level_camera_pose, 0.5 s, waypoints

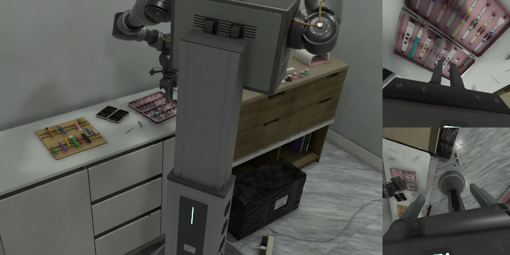R 312 555 1660, 0 100 0, 91 0 -41, 110. L -47 997 1795, 3 100 -1, 44 0 90, 18. Base. Camera 1828, 3 54 84, 100 -6 0
R578639665500600500591500459110 L488749699503600499544500590018 B500500500

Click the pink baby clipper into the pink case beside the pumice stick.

L461747685511599503473500596018
